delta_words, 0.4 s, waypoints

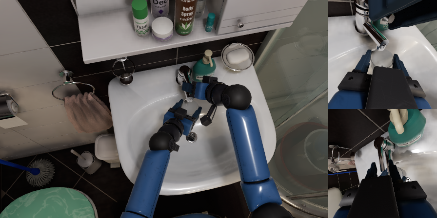R 92 818 393, -45 74 50, 88 46 12, 36. L 95 907 354, 45 51 73, 88 -13 -45, 62. Camera 916, 0 93 36, 100 0 0

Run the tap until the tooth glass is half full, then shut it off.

R left 5 down 7 away 4 tipaway 0 L away 9 tipaway 0 close 15
